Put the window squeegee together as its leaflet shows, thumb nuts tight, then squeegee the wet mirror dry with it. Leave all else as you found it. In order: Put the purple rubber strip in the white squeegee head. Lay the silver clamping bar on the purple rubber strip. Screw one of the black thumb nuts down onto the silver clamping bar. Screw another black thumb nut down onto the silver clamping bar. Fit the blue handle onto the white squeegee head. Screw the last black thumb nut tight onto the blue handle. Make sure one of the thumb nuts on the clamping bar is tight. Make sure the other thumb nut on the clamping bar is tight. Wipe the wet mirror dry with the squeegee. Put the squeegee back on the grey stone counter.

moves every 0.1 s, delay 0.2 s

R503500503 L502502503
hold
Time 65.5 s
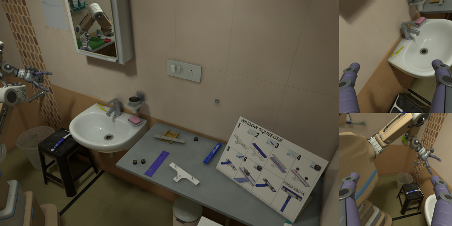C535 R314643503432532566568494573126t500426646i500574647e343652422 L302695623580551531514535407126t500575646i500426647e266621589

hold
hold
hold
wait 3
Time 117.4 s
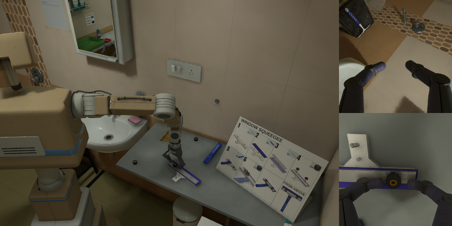C535 R506761503500600500422500563038t500472630i500527631e494645474 L275699577488551585452422540035t500526646i500475646e231695490

R499499498500448499500e501501500
R499498498500448500500
R499498498500447500500
R499498498500447500500
R499499498501446500500
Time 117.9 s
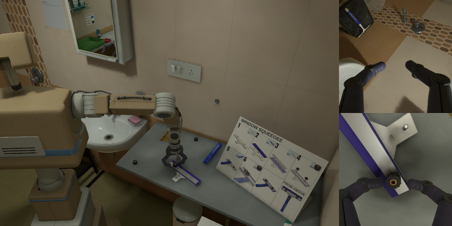C535 R506761502500600500405500469038t500472630i500527631e494644474 L275700578488551585452422540035t500526646i500475646e231695490

R500499498501447499500
R500498498501447499500
R500498498500447500500
R500498499500447500500e501501500
R501499499500447499500
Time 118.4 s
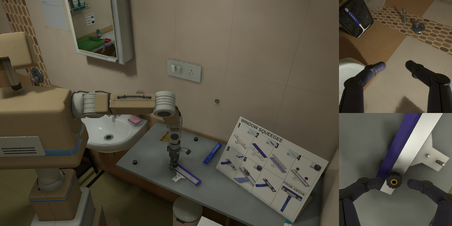C535 R506761502500600501476500403038t500472630i500527631e494643474 L275700578488551585452422540035t500526646i500475646e231694490

R501499499501448499500
R500499499500448500500
R501500499500447500500
R501500500500451500500
R500499500501469500500
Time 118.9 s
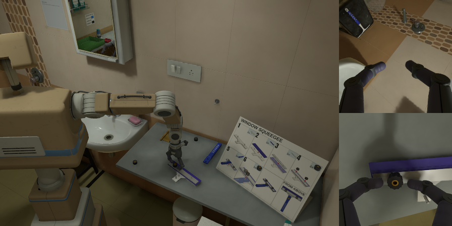C535 R507761502500600500569500427038t500472630i500527631e494643475 L275700578488551585452422540035t500526646i500475646e231695490

R499498499501490500500
R499498498500498500500
hold
hold
Rt500507500i500495500
hold
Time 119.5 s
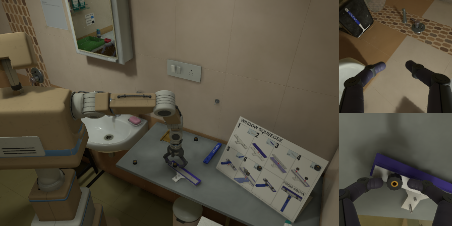C535 R507762502499600500591501458038t500472630i500527631e494643476 L275700578488551585452422540035t500526646i500474646e231695490

Ri500495500
Ri500495500
Rt500501500i500495500
Rt500497500i500499500
Rt500502498i500494497
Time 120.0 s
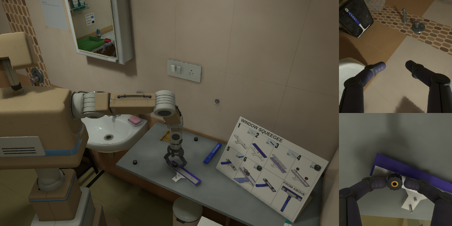C535 R507762502499600500591501458025t500479630i500520630e494643476 L275700578488551585452422540035t500526646i500475646e231695490

Rt500510495i500484492
Rt500514493i500480488
Rt500511495i500483491
R499498499500504500500i500484492
R499499499500523500500t500509496i500486493
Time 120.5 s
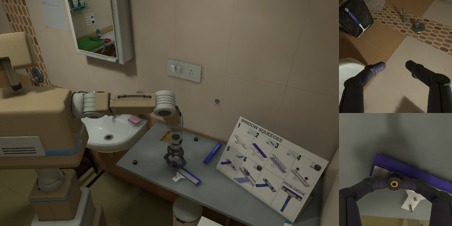C535 R507762502499600500591501458019t500480629i500516629e494643476 L275700578488551585452422540035t500526646i500475646e231695490

R498499499500543500500t500508497i500488495
R498499498500552500500t500506498i500491496
R498500498500554500500t500504498i500493497e500503496 Le501500500
R498500499500553500500t500503499i500494498
R498499499500553500500i500496498
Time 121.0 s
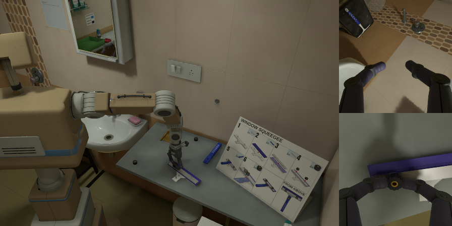C535 R507762502499600500547501412019t500481629i500516629e494643476 L275700578488551585452422540035t500526646i500475646e231695490

R498499499500553500500t500502500i500496499
R498500499500553500500
R498500499500553500500
R498499499500553501500
R498499500500553501500t500503499
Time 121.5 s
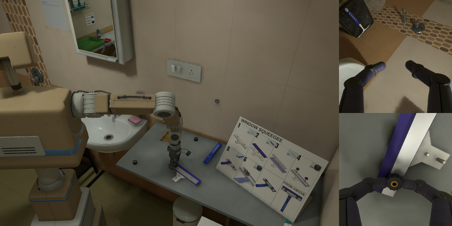C535 R506762502500600501450501413020t500480630i500516630e494644474 L275700578488551585452422540035t500526646i500475646e231694490

R498500500499552500500
R498500500499552500500
R499499500500553500500
R499499500500553500500e500504497 Le500499500
R499500500500552501500
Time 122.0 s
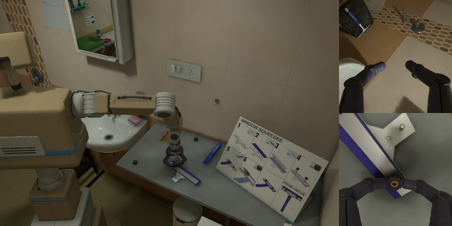C535 R506762502500600500400500497020t500480629i500516630e494644475 L275700578488551585452422540035t500526646i500475646e231694490

R499500501500552500500
R499499500500554500500
R500499500500553500500
R500500500500553500500
R500500500500553500500
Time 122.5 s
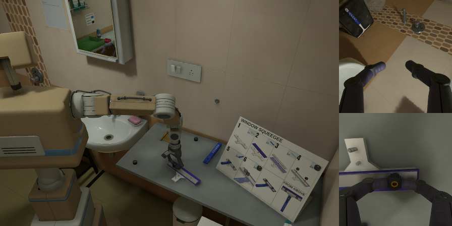C535 R506762503500600500444500583020t500480629i500516630e494645474 L275700578488551585452422540035t500526646i500474646e231694490

R500499500501554500500
R500499500501552500500
R501500499500553500500
R501500499500553500500e499504499
R500499499500552500500 Le499499501
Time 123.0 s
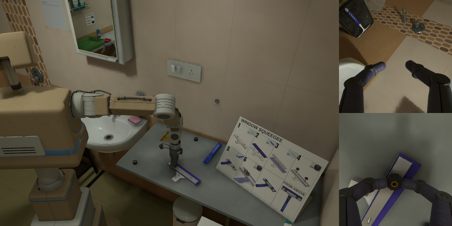C535 R507762503500600500541500591020t500480629i500516630e494645473 L275700577488551585452422540035t500526646i500475646e231694490

R500499498500553500500i500495498
R500500498500550500500
R500500499500531500500
R500499499500510500500
hold
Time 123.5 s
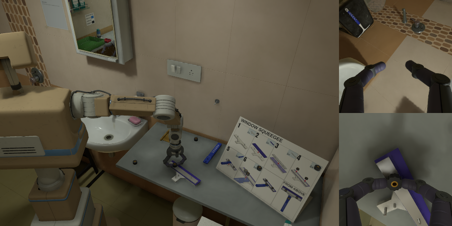C535 R507762502500600500598500521020t500480629i500516630e494646473 L275700578488551585452422540035t500526646i500475646e231694491

hold
R500499499501497500500i500496499
R500499499501492500500t500501500i500499500
R499498500500474500500t500499500i500501500
R499498500500458499500t500497500i500503500
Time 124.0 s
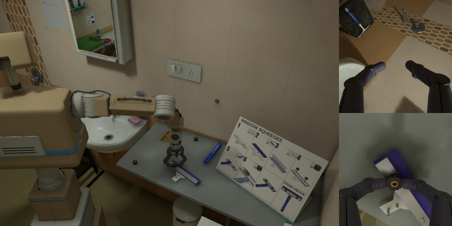C535 R507762502499600501598500519020t500480629i500516630e494646473 L275700578488551585452422540035t500526646i500475646e231694491

R499498500500464499500t500495500i500505500
R499498500500476500500t500491501i500510500e499502500
R499498500500481500500t500495500i500508500
R499497500500482500500t500498500
R498497499500483500500
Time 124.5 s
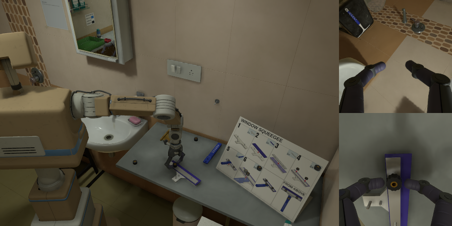C535 R507762503500600500572500569035t500472630i500524630e494646473 L275700578488551585452422540035t500526646i500475646e231694491

R498498499500480500500
R499498500501468500500
R498499501501455500500
R498499500500448499500
R497498499500447499500
